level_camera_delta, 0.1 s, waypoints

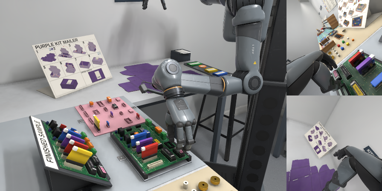R 64 103 1462, 0 100 0, -96 0 28, 96, tips 17 -13 122, 29 106 123, 6 107 125, -18 107 121. L 102 432 617, -1 100 -9, -39 8 92, 40, tips 16 -16 123, 26 -70 124, 6 -75 125, -14 -42 57. Base. Camera 1342, 0 41 91, 100 0 0

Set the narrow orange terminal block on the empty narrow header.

R500500500 L485487516499508500501t500499501i500497500m500499500r500501503 B500500500
